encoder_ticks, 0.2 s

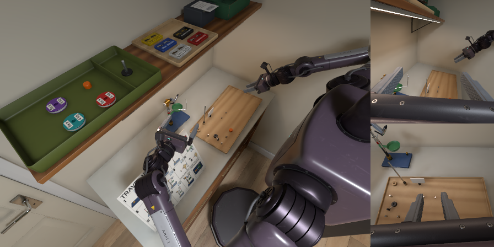R joints 61 111 -89 134 -18 -15 -90, 425 -367 284, 69 12 -71, 18 -98 0, 32. L joints 8 52 -6 115 -48 29 -129, 480 110 421, 28 -96 -8, -96 -28 3, 110. Torso joints 918. Base. Camera 183 396 988, 41 -41 -81, -75 -66 -5
2740,3310,1037,3573,1846,1879,1025,32,2144,2641,1980,3353,1505,2374,586,110,918,0,0,2048

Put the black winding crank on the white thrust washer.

2740,3310,1037,3573,1846,1879,1025,32,2144,2641,1980,3353,1505,2374,586,110,918,0,13,1970
